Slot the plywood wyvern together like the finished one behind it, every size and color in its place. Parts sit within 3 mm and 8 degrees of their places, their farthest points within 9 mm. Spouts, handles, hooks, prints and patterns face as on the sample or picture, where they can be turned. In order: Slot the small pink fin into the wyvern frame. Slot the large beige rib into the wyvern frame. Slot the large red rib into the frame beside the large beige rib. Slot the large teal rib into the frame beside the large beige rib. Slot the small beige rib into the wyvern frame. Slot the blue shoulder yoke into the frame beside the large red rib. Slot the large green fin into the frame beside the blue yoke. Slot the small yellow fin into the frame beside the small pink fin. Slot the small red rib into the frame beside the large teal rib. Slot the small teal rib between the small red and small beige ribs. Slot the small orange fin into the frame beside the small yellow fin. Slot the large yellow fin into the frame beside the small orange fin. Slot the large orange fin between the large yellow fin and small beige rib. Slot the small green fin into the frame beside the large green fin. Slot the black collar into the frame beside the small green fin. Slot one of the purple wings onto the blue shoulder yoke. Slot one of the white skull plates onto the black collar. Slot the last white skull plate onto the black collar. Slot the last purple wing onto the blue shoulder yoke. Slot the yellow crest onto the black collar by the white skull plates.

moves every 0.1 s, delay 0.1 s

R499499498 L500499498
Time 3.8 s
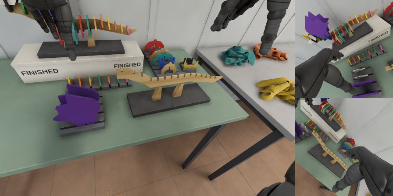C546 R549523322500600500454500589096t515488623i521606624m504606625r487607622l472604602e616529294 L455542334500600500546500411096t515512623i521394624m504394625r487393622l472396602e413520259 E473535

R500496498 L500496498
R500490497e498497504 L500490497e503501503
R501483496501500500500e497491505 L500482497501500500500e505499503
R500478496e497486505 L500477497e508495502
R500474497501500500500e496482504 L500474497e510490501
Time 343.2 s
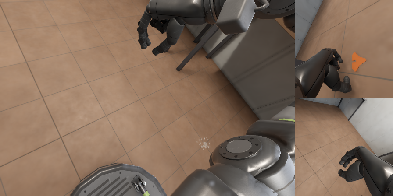C559 R522555311500600500416500555013t515533624i524561625m507560625r490540566l478539560e620514290 L434741185501600490595496468027t516483607i517425608m506456574r490460566l479461559e443618162 E460541

L499500486500482498500t500499499i500503499m500500499e501500499
L500501486500482498500t500499500i500501500m500500499e501500499
L499500488500483499500t500499500i500502500e501500499
L500500488500485499500t500497499i500504499m500500497r500500497l500500498
L500500494500491499500t500499500i500499500m500500501r499500500l501500500
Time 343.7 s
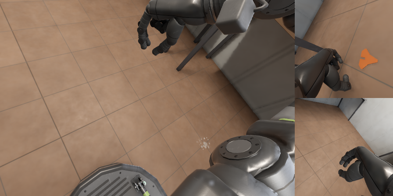C559 R522555311500600500416500555013t515533624i524561625m507560625r490540566l478539560e620514290 L434742178507599492600493500023t516480606i517428608m506456573r490460566l479461559e444618161 E460541

L500500498i500498500r500500501l500500501
Ll500500501
Lt500501500
hold
B503497503
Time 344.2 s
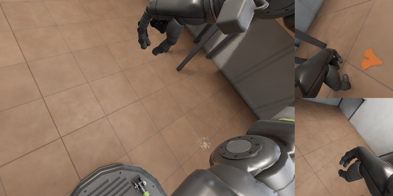C559 R522555311500600500416500555013t515533624i524561625m507560625r490540566l478539560e620515290 L434742177508599492600492505023t516479606i517427607m506456574r490460566l479461559e444618161 E460541

B512490510
B524479519
L500499500500500500500 B534471527
L500499500 B539467531
B538468531
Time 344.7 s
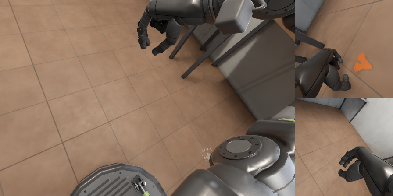C559 R522556311500600500416500555013t515533624i524561625m507560625r490540566l478539560e620514290 L433742177508599493600492505023t516480606i517427607m506456574r490460566l479461559e444618161 E460541

B532474526
B521483517
B509493507
hold
hold
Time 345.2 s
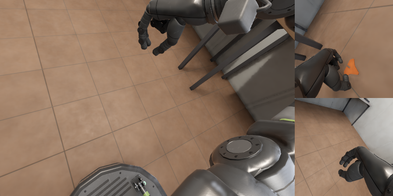C559 R522555311500600500416500555013t515533624i524561625m507560625r490540566l478539560e620514289 L433742177508599493600492505023t516480606i517427607m506456574r490460566l479461559e444618161 E460541

hold
hold
hold
hold
hold
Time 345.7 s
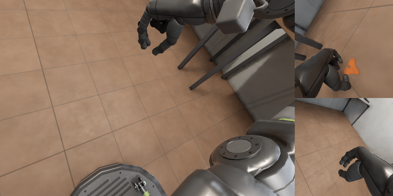C559 R522555311500600500416500555013t515533624i524561625m507560625r490540566l478539560e620515290 L434742177508599493600492505023t516480606i517427607m506456574r490460566l479461559e444618161 E460541

hold
L500505499
L500510498501500499500
L500512499
L499510500
L500509501
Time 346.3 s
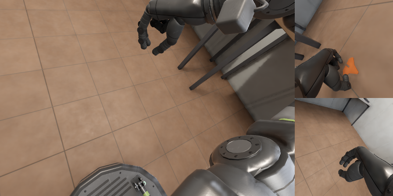C559 R522555311500600500416500555013t515533624i524561625m507560625r490540566l478539560e620514290 L433746177509599493599491505023t516480606i517427607m506456574r490460566l479461559e450621166 E460541

L500507500
L501505499
L500504499
L500503500
Le525503524
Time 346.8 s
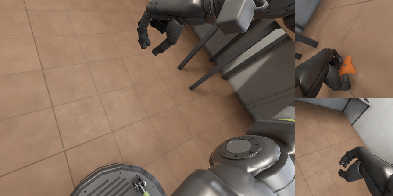C559 R522555311500600500416500555013t515533624i524561625m507560625r490540566l478539560e620514290 L433750176509599493599491505023t516480606i517427607m506456574r490460566l479461559e458623175 E460541

hold
Le510501509
Li499499502
hold
hold
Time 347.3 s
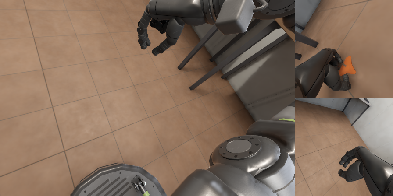C559 R522556311500600500416500555013t515533624i524561625m507560625r490540566l478539560e620514290 L433750176509599493600492505023t516480606i517428607m506456574r490460566l479461559e463623180 E460541

L501500501t500499500i500500501
Lt500496500i500503500m500500498r500500498l500500499
Lt500496499m500500497r500500497l501500497
Lt500496499i500503499m500500497
Li500503500m500500497r500500497
Lt500498500m500500497r500500497l500500498
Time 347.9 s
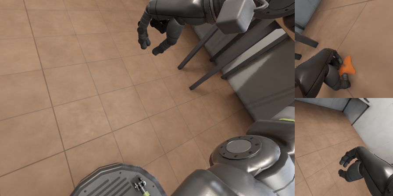C559 R522555311500600500416500555013t515533624i524561625m507560625r490540566l478539560e620514290 L433750177509599493600491505017t516475605i517431606m506456571r490460563l479461557e463623180 E460541

Li500502500m500500497l500500498
Lt501498500i501503500m500500497r500500497l500500498
Lt501498500m500500497l500499498
Lt501498500m500500497r499499498
Lt500498500i500503500l500499498
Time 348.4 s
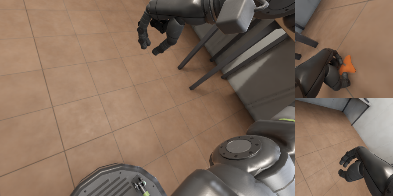C559 R522555311500600500416500555013t515533624i524561625m507560625r490540566l478539560e620514290 L433750177509599493600491505014t517473606i518433606m506456566r490460559l479460554e463623180 E460541

Lt500497500m500499498r500499498
Ll500499499
Lr500499499
hold
Lr499499499
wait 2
L501500499e484499485
L501498499
L501496499
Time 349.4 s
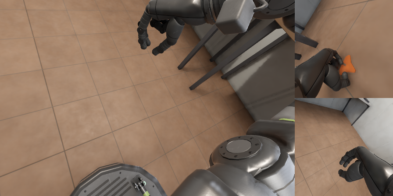C559 R522556311500600500416500555013t515533624i524561625m507560625r490540566l478539560e620514290 L433750177509599493600492505014t517472606i517433607m506455565r490458557l478459552e457623174 E460541

L499495500t501497499i501504499
L499495500t501496499
L500495499
L500494500i500504499
L499493500t500496498
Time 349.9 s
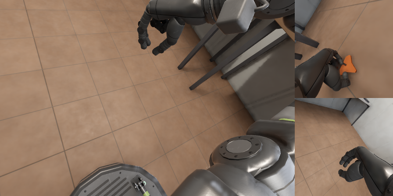C559 R522555311500600500416500555013t515533624i524561625m507560625r490540566l478539560e620515290 L434747177509599493599491505014t517473607i518433607m506455565r490458557l478459552e451621167 E460541

hold
hold
L500499500
hold
hold
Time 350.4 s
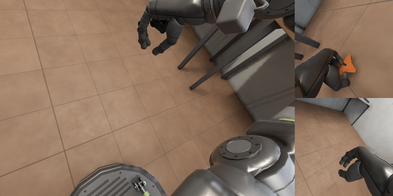C559 R522555311500600500416500555013t515533624i524561625m507560625r490540566l478539560e620515290 L434746177509599493599491505014t517473606i517433607m506455565r490458557l478459552e449620165 E460541

E507499
E529494
E562488
E595481
E620476
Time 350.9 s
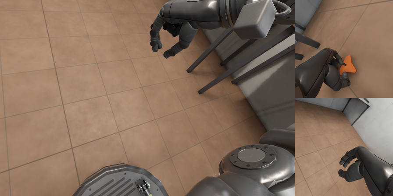C562 R534555307500600500426500567013t515533624i524561625m507560625r490540566l478539560e628514271 L427746187508599492599491490014t517473606i517433607m506455565r490458557l478459552e440620173 E469539

E633473
E632474
E615477
E587483
E551490
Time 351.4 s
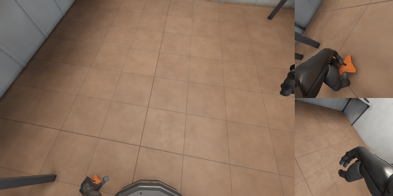C561 R574556272500600500476500597013t515533624i524561625m507560625r490540566l478539560e631515190 L417747233502599489577491436014t517473606i517433607m506455565r490458557l478459552e421621214 E508531

hold
hold
hold
hold
hold
hold
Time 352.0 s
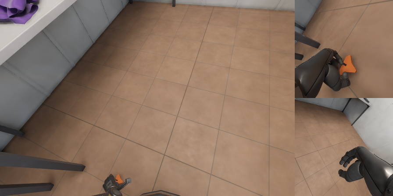C559 R578557264500600500486500599013t515533624i524561625m507560625r490540566l478539560e627516175 L419747242501599489569491428014t517473606i517433607m506455565r490458557l478459552e421622222 E515530

R500505500501499500500 L500495500
R500511501502499501500 L500490500
R501519502503498502500 L499486500
R501525503504497502500e511543503 L500484499
R499529504504496502500e507534500 L500481500
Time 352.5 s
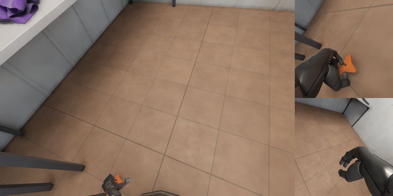C559 R579565265497600503484496599013t515533624i524561625m507560625r490540566l478539560e630528176 L419742242501599489569491428014t517473606i517433607m506455564r490458557l478459552e412619222 E515530

R497530504505496502500e500509492 L500476503
R496530504505496502500 L500472505
R496532504505496503500 L502466507499501497500
R493537505505496503500 L504461509496504494500e461473513
R491536505506496503500 L506457513495506492500e461469518
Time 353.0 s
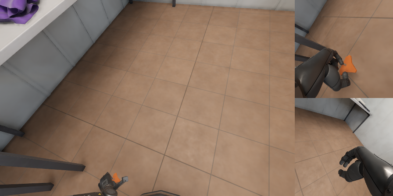C559 R577582268492599512477487596013t515533624i524561625m507560625r490540566l478539560e630530174 L420726245504599487567487427014t517473606i517433607m506455564r490458557l478459552e395609226 E515530

R488533505506496503500 L509456514495506491500e465468518
R486530505505496503500 L511457514495506491500e471469516
R485528505505496503500 L513458515494506491500e476470516
R484526505505496502500 L516459516494506491500e480472516
R481524506505496502500 L518459516495506491500e483473516
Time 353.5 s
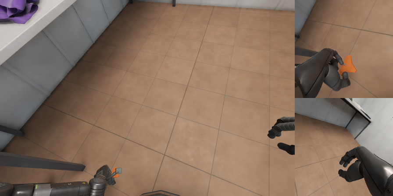C559 R569598271485597520470477593013t515533624i524561625m507560625r490540566l478539560e632542179 L427704252517595476556470423014t517473606i517433607m506455564r490458557l478459552e380593234 E515530

R478524506505496503500 L519459517495506491500
R476522506505496503500 L519460517494506491500
R473520506506496503500 L520461517494506491500
R471518506506496503500 L522462517495506492500
R469516505506496503500 L523463518495506492500
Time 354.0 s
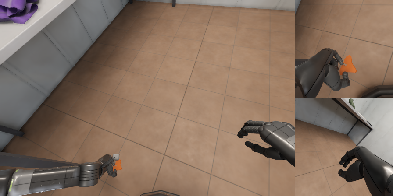C559 R555610275478594527465466587013t515533624i524561625m507560625r490540566l478539560e630564185 L437683260528589465542456421014t517473606i517433607m506455564r490458557l478459552e374580241 E515530

R467514505505496503500 L523463518494506491500t499496499
R464512505506496503500 L523464518494506491500
R463510505506496503500 L524465517495505492500e501488515
R462508505506495503500 L525465518495505492500
R460505505506495503500 L526465519494506491500
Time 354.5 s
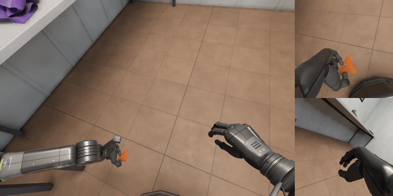C559 R536617278471589535460456580013t515533624i524561625m507560625r490540566l478539560e620588190 L450664270537581453526443422013t516473607i517434607m506455564r490458557l478459552e373574248 E515530

R459504504506495503500 L527466518494506491500
R458502504506495504500e474531514 L527465519495506492500
R459500504506495504500 L527466518495506492500
R458498505507495504500 L528467518494506491500
R456497504507495504500 L529467518494506491500
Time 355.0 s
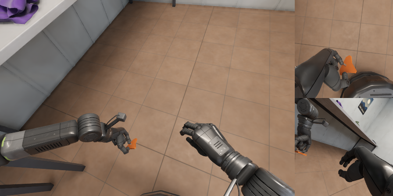C559 R514618281462583541457445571013t515533624i524561625m507560625r490540566l478539560e605604197 L465646279542569441508433426013t516473607i517434607m506455564r490458557l478459552e377573256 E515530

R456496504507494504500 L528468518495506492500
R458495503506495503500 L526470517495505493500
R460494503505496503500 L523474515496504493500
R468495502 L518480511497503495500
R480496502502499501500 L511488506498502497500
